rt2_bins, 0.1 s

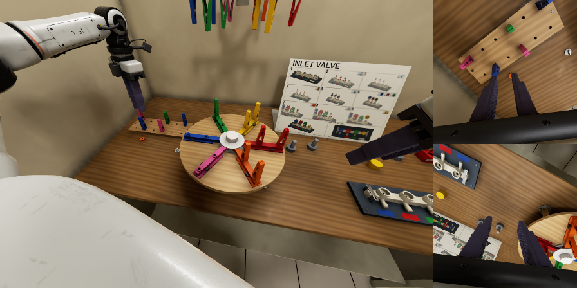R 433 -138 234, 36 10 -93, -55 83 -12, 50. L 444 547 135, -10 0 -100, -17 -98 1, 27. Base. Head 28 46. Camera 141 38 444, 61 33 -72, 47 -88 0

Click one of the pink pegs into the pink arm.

0 128 128 128 128 128 128 156 136 147 122 128 122 155 202 128 128 128 128 128
